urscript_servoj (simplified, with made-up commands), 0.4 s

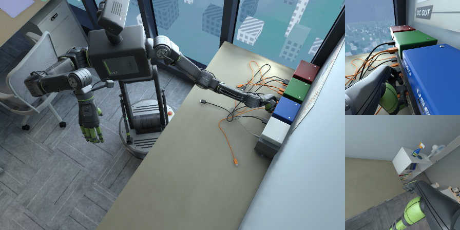R joints 123 19 -77 79 -96 101 -121, 502 -49 525, 0 0 -100, 100 0 0, 96, tips 15 -12 123, 21 106 124, 4 106 125, -13 107 122, -28 104 102. L joints 16 39 41 62 -24 -75 109, 294 812 65, 33 44 -83, 82 -58 1, 7, tips 15 -31 107, 18 -62 109, 7 -45 63, -10 -43 56, -22 -42 51. Torso joints 474. Base. Camera 989 279 1526, -45 -3 -89, 9 99 -8
right: servoj([2.1407, 0.3301, -1.3440, 1.3815, -1.6802, 1.7553, -2.1090])
right: rq_move(0)
right: set_thumb([0.015, -0.012, 0.123])
right: set_index([0.021, 0.106, 0.124])
right: set_middle([0.004, 0.106, 0.125])
right: set_ring([-0.013, 0.107, 0.122])
right: set_little([-0.028, 0.104, 0.102])
left: servoj([0.2813, 0.6844, 0.7085, 1.0766, -0.4267, -1.3137, 1.9005])
left: rq_move(235)
left: set_thumb([0.015, -0.031, 0.107])
left: set_index([0.018, -0.062, 0.109])
left: set_middle([0.007, -0.045, 0.063])
left: set_ring([-0.010, -0.043, 0.056])
left: set_little([-0.022, -0.042, 0.051])
set_torso([0.474])
set_base([0.000, 0.000, 0.0000])

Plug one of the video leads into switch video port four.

right: servoj([2.1418, 0.3365, -1.3420, 1.3894, -1.6784, 1.7570, -2.1067])
left: servoj([0.2660, 0.6830, 0.7094, 1.1020, -0.4153, -1.3290, 1.8982])
left: rq_move(198)
left: set_thumb([0.017, -0.022, 0.107])
left: set_index([0.017, -0.072, 0.107])
left: set_middle([0.007, -0.043, 0.070])
left: set_ring([-0.010, -0.041, 0.061])
left: set_little([-0.021, -0.040, 0.055])
